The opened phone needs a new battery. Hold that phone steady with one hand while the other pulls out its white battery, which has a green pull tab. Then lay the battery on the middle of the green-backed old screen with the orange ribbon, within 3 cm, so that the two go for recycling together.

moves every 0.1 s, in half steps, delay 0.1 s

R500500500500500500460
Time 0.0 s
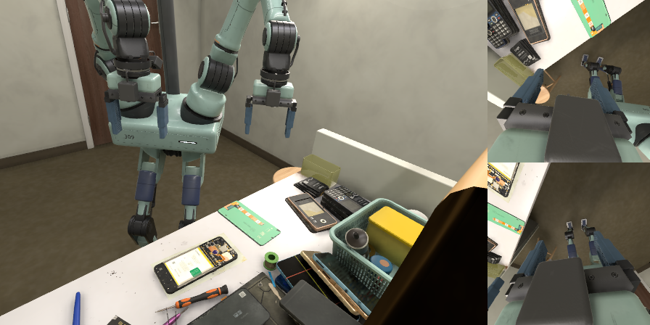C529 R447569398500600500400500504094e405490457 L522574422500600500400500505094e508481488

R503504495494496499460 L496502491496504502500
R508508486484492495460 L493506477490512505500
R519516474475486491474 L488512459483518508500
R527522465467484489500 L483516444479522511500
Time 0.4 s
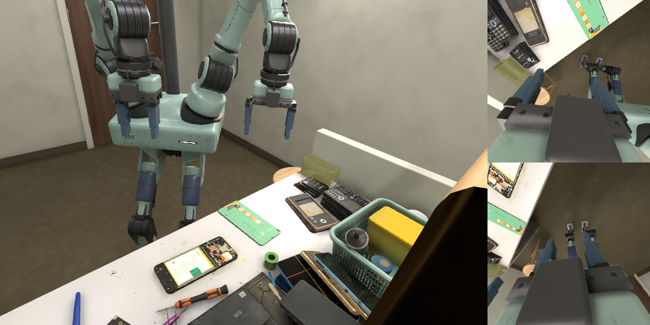C529 R448570396502600494400502501054e405490458 L521575420498600496400498509094e509481487

R536528454462480488500 L476522429475526513500
R543534447461480487500 L471526414474528515500
R547538440459478486500 L469532403473528514500
R550542435459478486500 L464534395473528514500
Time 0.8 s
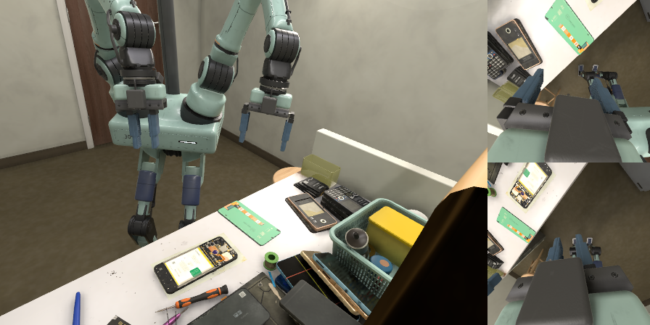C529 R454575389510596475401508490028e406490458 L517578408489598484403493524094e510483480

R553544434456478487500 L464538392471530513500
R554544432456478487500 L461540393470530514500
R555546435456478487500 L461542393472530515500
R553548434456476487500 L461544396472530515500
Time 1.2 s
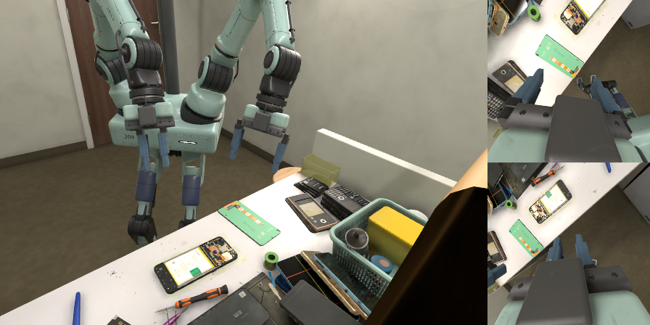C529 R462582378520587455403510476028e411493456 L511584391478594472409491540094e512488469

R552548436457476485500 L460548397472530515500
R552550436457476485500 L459552399470528514500
R550550439457478485500 L458554405472528515500
R549550444456478487500 L459556411472528515500
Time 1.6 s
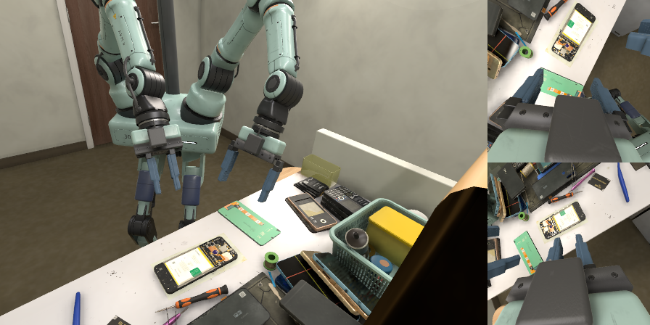C529 R471591367535571439409510460028e422499453 L503593373464586462418491557094e516497457

R545546448456478487500 L463558420473528514500
R540542452458478488500 L467558432473528514500
R534536457459480486500 L470556446474528512500
R528532466461480487500 L473552460475526513500
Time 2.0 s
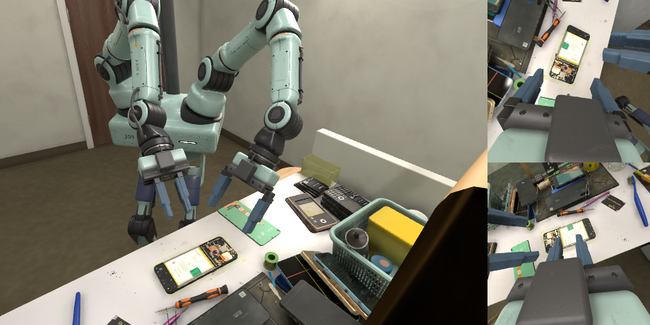C529 R477597360545556431414507449028e438511452 L499601364454578458428494569094e523510448

R523528474462482488500 L478544472475524513500
R519524481464482489500 L484538481476522511500
R512516489472486492500 L489526488480518509500
hold
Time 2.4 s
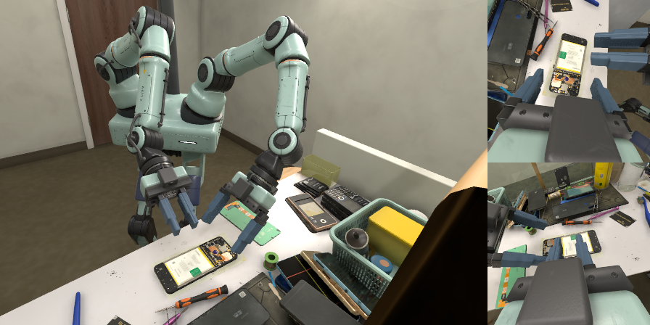C529 R480601357555539427420501440028e444522450 L496608360444569455437499578094e529521445

L497506498
hold
hold
hold
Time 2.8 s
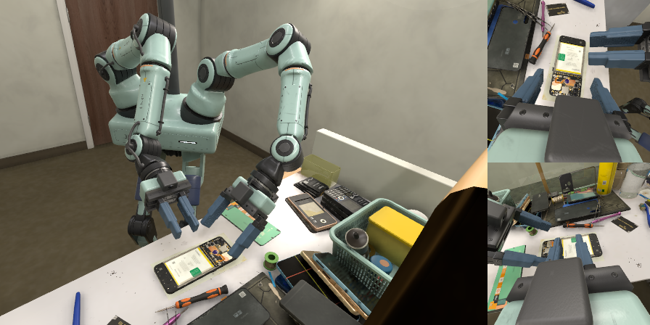C529 R480602357557536426421500439028e445524449 L495608359442568455439500579094e531523445

R490502489 L490500494
R481502481 L481500488
R479500480 L480500487
hold
hold
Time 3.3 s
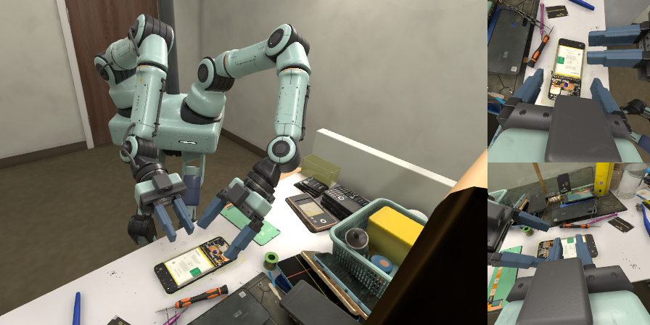C529 R478602354557537426421500439028e443524447 L493608358442568455439500579094e530523444

R500500500
hold
hold
L500512500
L502524501
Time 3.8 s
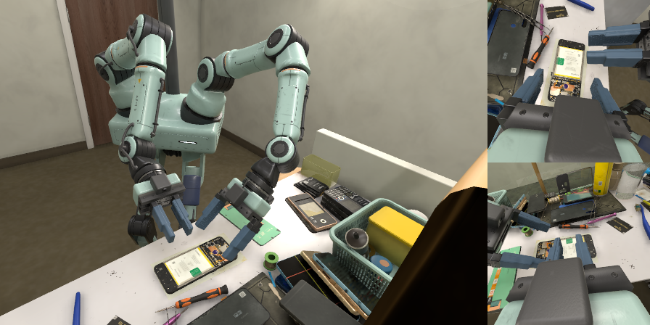C529 R478602354557537426421500439028e443524447 L493609358442568455439500579094e529523444

L502534501
L502536501
L500530500
L500524500
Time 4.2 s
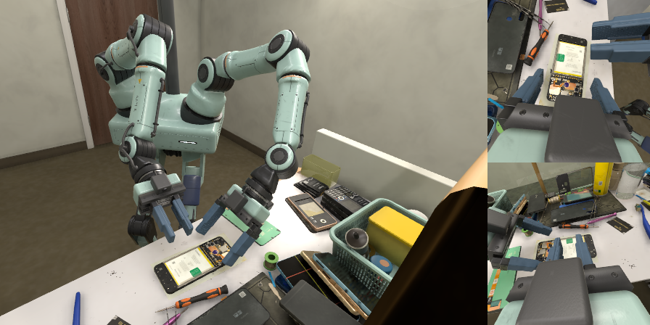C529 R478602354557537426421500439028e443524447 L493614358442568455439500579094e531527443

L500518500
L500512500
L500508500
hold
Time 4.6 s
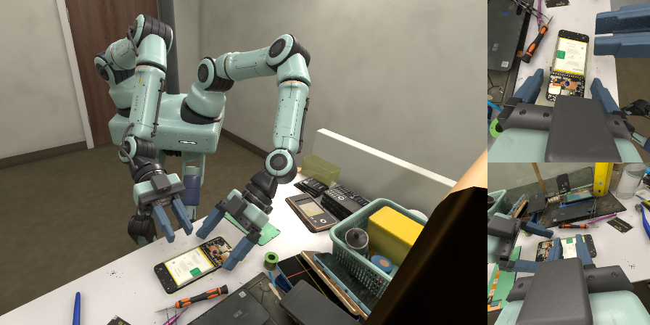C529 R478602354557537426421500439028e443524447 L493616358442567454439501579094e531529442

hold
L500500500
L500496500502500501470
hold
L500496500
hold
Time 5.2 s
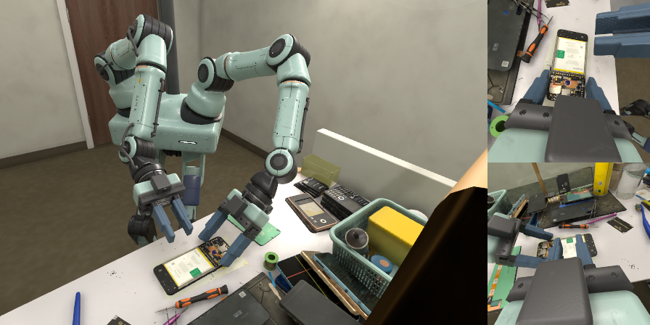C529 R478602354557537426421500439028e443524447 L493616358442568455439500579072e531528442

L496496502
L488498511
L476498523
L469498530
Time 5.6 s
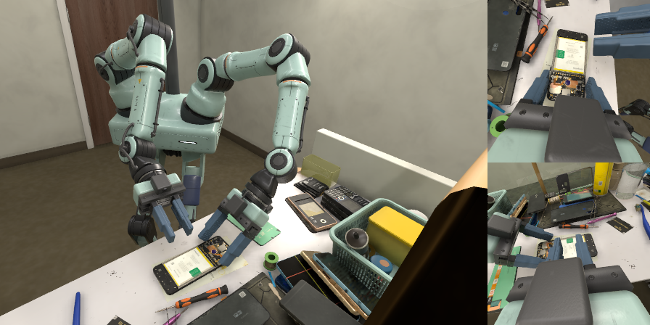C529 R478602354557537426421500439028e443524447 L492615359442568455439500579072e531527443

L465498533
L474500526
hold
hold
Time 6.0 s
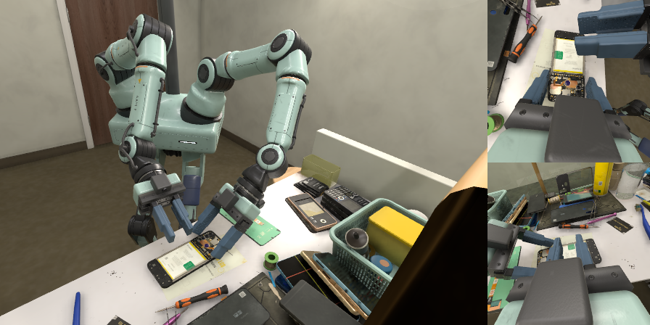C529 R478602354557537426421500439028e443524447 L487615364442567455439500579074e532526445

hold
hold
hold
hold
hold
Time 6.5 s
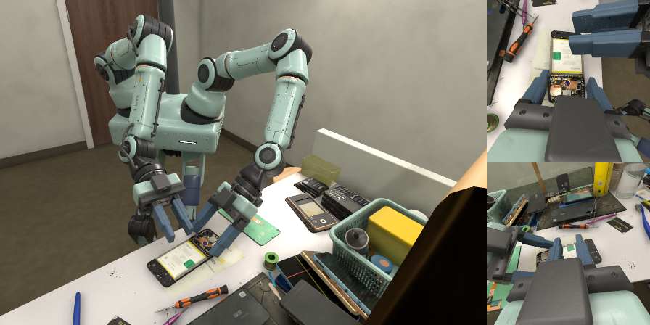C529 R478602354557537426421500439028e443524447 L487615364442568455439500579075e532526445

L500500500500500500519
hold
hold
hold
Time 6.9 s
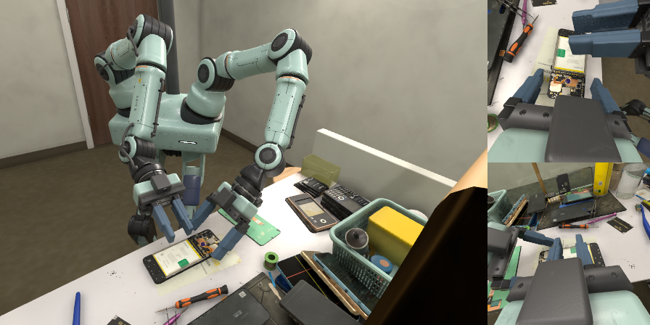C529 R478602354557537426421500439028e443524447 L487615364442567455439500579094e532526445

hold
L500492500
L500480500
L500466500
L500458500
L500464500
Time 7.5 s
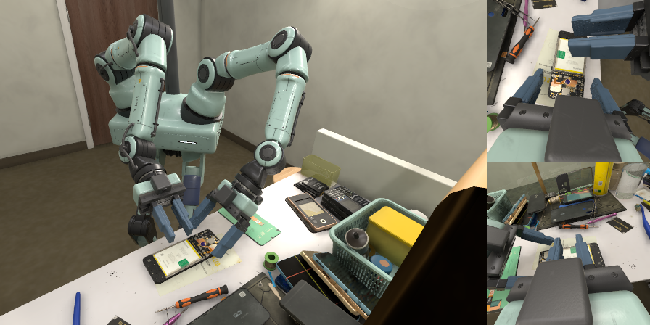C529 R478602354557537426421500439028e443524447 L487611364442568455439500579094e531522446

L500476500
hold
L500496500
hold
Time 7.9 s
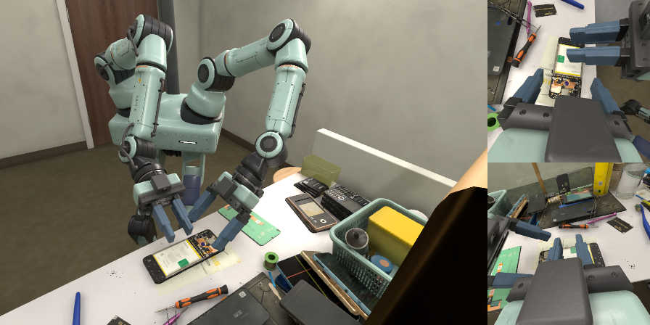C529 R478602354557537426421500439028e443524447 L487608364442568455439500579094e531520447

hold
L495514497500498500500
L492526495
L489536495
L492534497500498500500
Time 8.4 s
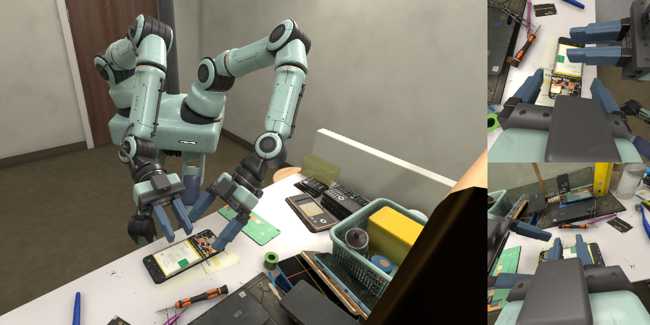C529 R478602354557537426421500439028e443524447 L486611363442568455438500579094e531522446

L497530498
L500524500
L500518500
L500514500
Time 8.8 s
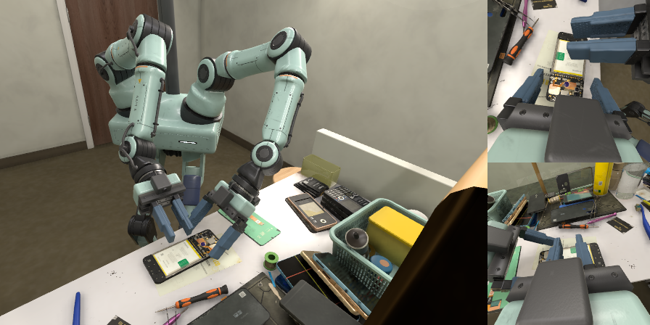C529 R478602354557537426421500439028e443524447 L485615363442568454438500578094e532526444

hold
hold
hold
L502500501
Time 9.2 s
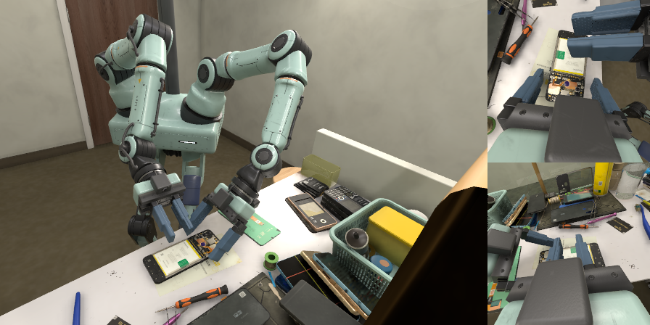C529 R478602354557537426421500439028e443524447 L485616363442567454438501578094e532526444

L502496501
L502496501502500501470
L500496500
hold
hold
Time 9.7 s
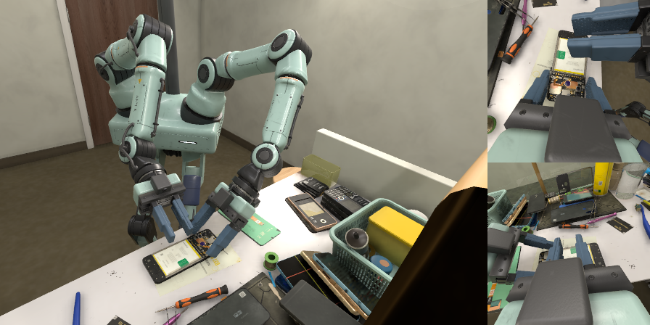C529 R478602354557537426421500439028e443524447 L486615363442568454438500578072e532526445

hold
hold
R503518488491498492500 L500498500
R507536478482498487500e510570476
R506556475477496481500e513600468
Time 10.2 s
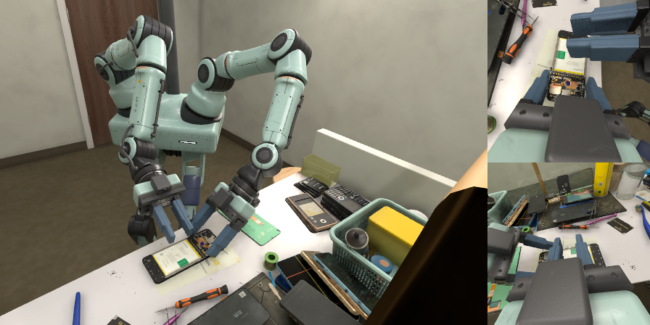C529 R478605352559531425421500438028e443528446 L486615363442568454438500578072e532526445

R504560482477496481500
R502552489482498487500
R499540497
R498530499495500497500
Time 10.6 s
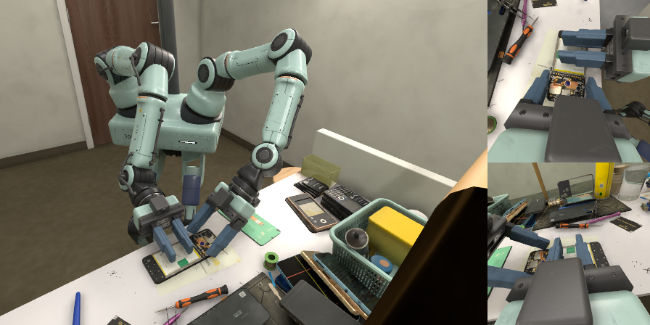C529 R479613350561520423422500438028e444542442 L486615363442568454438500578072e532526444

R499526502
R497520501
hold
hold
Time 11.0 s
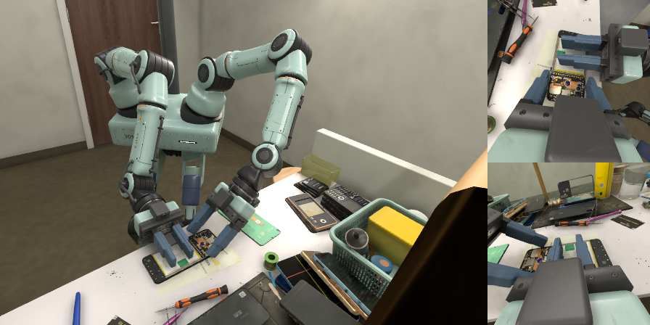C529 R479614350562517423422500437028e444544441 L486616363442567454438499578072e532526444

hold
R498516503503500502490
hold
hold
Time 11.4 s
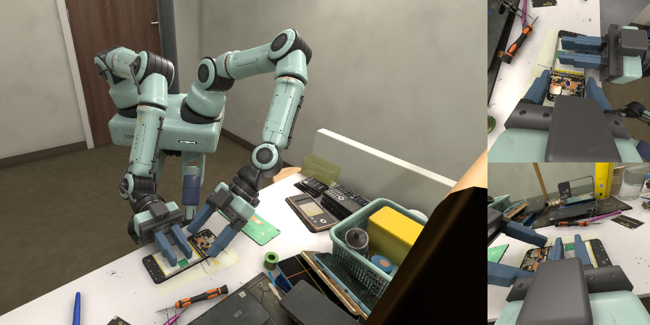C529 R479614350562516423422500437018e444545441 L486616363442568454437499578072e532526444

R496516502505500503497
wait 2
R497506501504502505509
R499492497
R500484496
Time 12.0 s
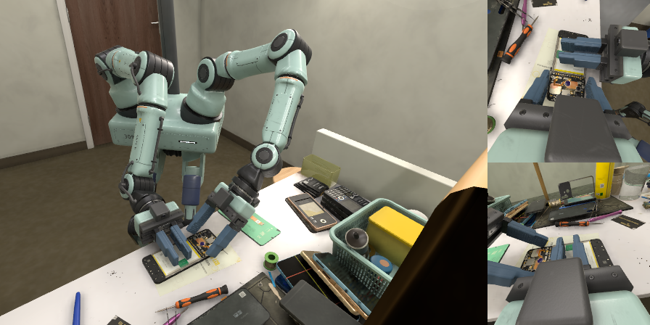C529 R479614350562518423422500437019e444544441 L485615363442568454438499578072e532526444

R500484496503500502500
R502486497
hold
hold
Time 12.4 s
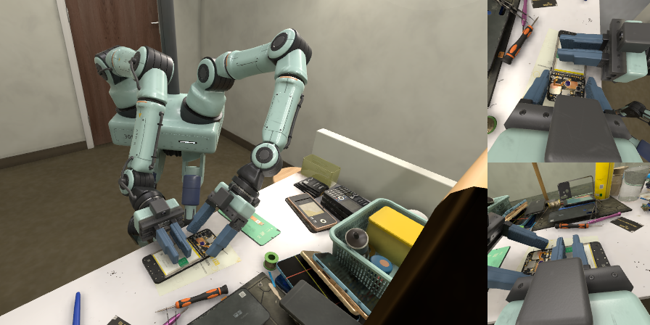C529 R479612350562519423422500437017e444542441 L486615363442568454438500578072e532525444

hold
hold
hold
R500500500500500500509
hold
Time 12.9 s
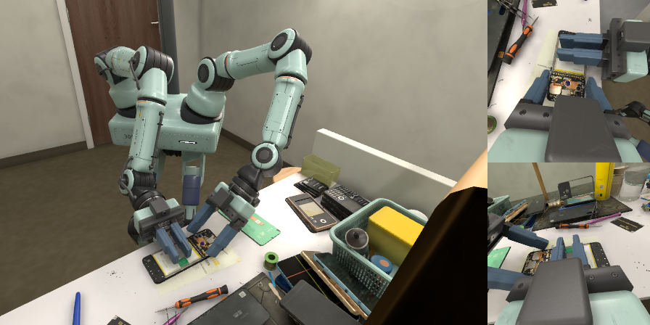C529 R479612350562519423422500437027e444542441 L486615363442568454438500578072e532525444

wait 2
R500502500
R499506502
R499512502
R499514502
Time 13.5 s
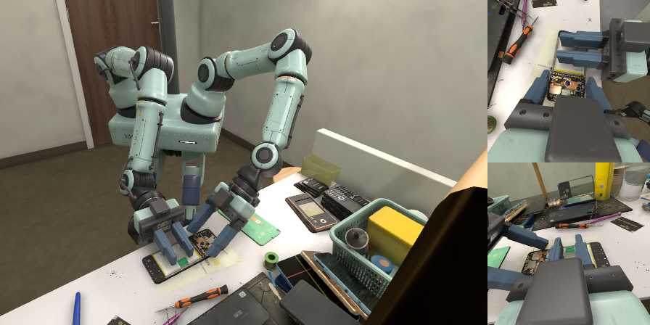C529 R479613350562519423422500437026e444542441 L486615363442568454438500578072e532526444

R499514502
hold
hold
hold
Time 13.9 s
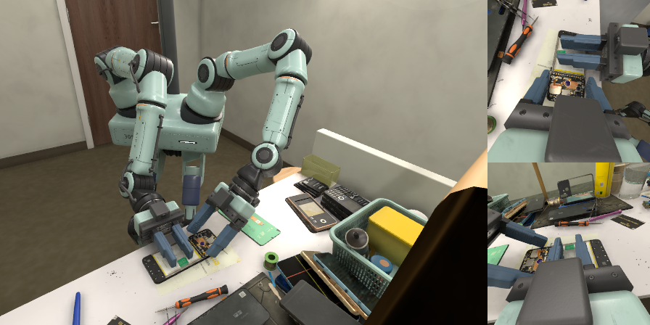C529 R479614350562518423422500437026e444543441 L486615363442567454438499578072e532526444

R500504500502500501491
hold
hold
hold
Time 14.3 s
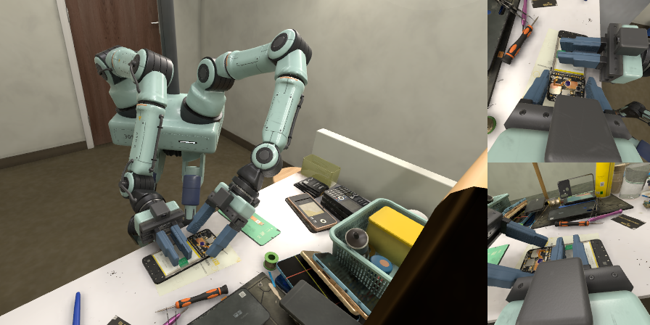C529 R479614350562519424422500437019e444543441 L485615363442567454438499578072e532526444

hold
R498500499
R501494498
R503490495 L502502501
R505488492 L502504501
R509488489 L503508502
R510494485 L502510504
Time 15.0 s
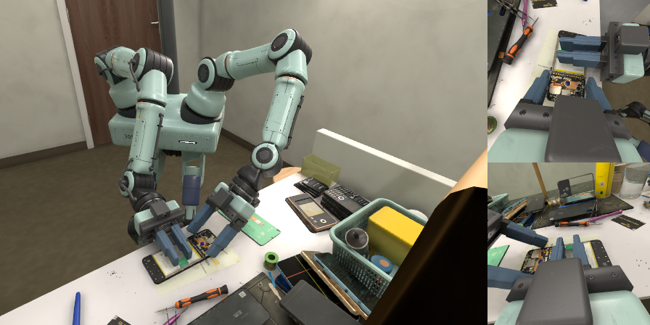C529 R480613349562520424422500437019e443542441 L486615363442567454438500578072e532526445

R512502484 L502510504
R511510483 L502512504
R508514486 L502514504
hold
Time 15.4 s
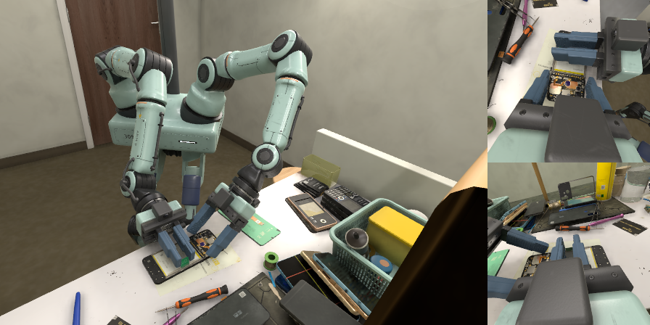C529 R482612347562519424422500437019e443544440 L486616363442567454438500578072e533527445

hold
R499510497500500500495
hold
R499508497
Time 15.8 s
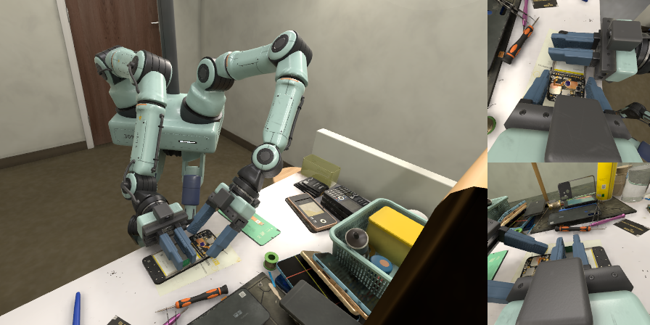C529 R482612347562519424422501437018e443544440 L486616363442567453437500578072e533527445

R499504497
R498500499
R498494499 L504516505
R497486501
R498484499 L504518505
hold
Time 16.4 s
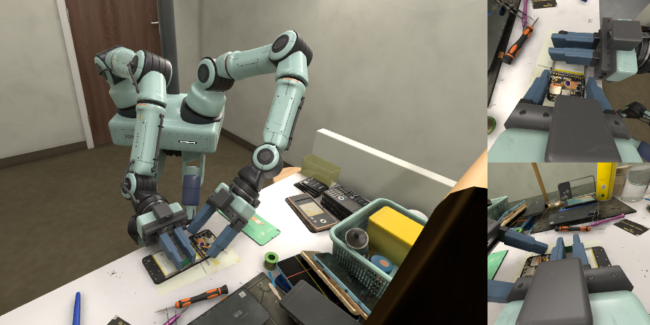C529 R481612347562519424422500437018e443543440 L486615363441566454438500578072e533527445

hold
R502500501
hold
hold
R499486502 L502514504
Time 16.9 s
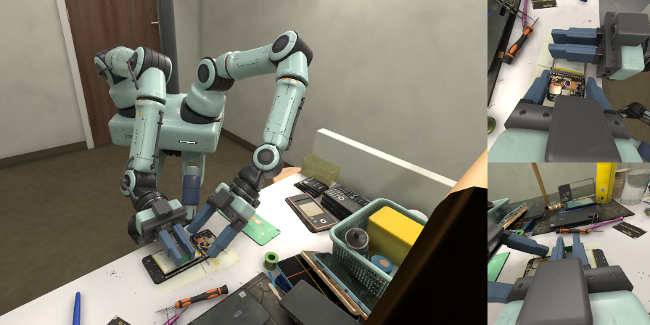C529 R481610347562519424422500437018e443542440 L486615363441566454438500578072e533527445

R497470505 L502512504
R493452507502500504500 L501508503
R491444511507500507500e502436523 L501504503
R492442509513502510500e499428525 L500500500
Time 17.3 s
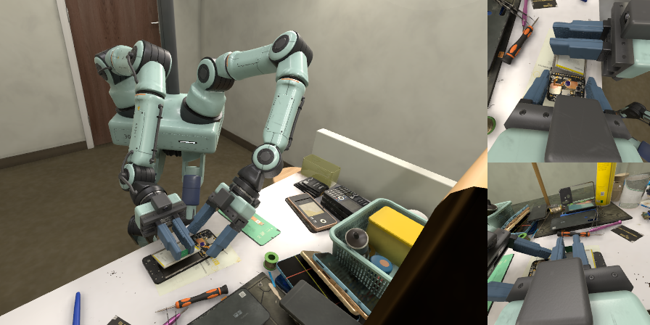C529 R480603348561521424422500437018e443536442 L486615363442567454438500578072e533527445

R493444507514502511500e496428526 L500498500
R496454502513502510500 L500496500
R499468502509500508500
R500482500
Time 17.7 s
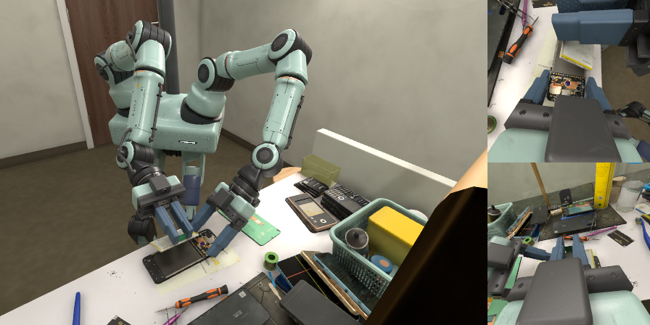C529 R480597349560529425422500438018e442526445 L486615363442568454438500578072e532526445

R501488498505500503500 L500498500500500500520
R501492498
R501492498503500502500 L500496500
R500492500503500502500 L503480502
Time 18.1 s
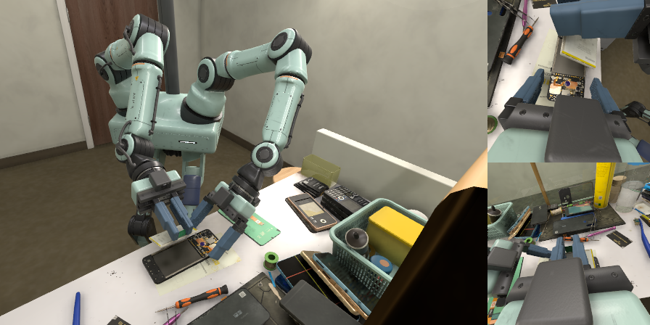C529 R480595349559532426422500438018e441524446 L486615363442568454438500578092e532525445

R500492500502500504500 L508458505500498500500
R502494501502500504500 L524428515501492498500
R501496503502500504500 L539408524504482498500
R511492509503498502500 L559398537505474496500
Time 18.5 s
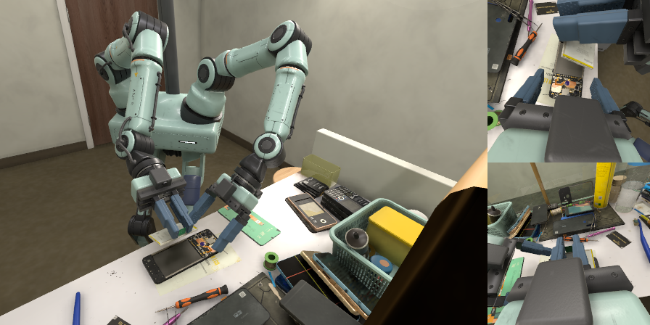C529 R480594349558534426422500438018e441523446 L489604365445568452434500575092e531517449

R522486521505498503500 L573396546505470496500
R541484537505496503500 L583398552505468496500
R557484552507496504500 L589402553507468497500
R574488567506496506500e538476552 L593408556507468497500
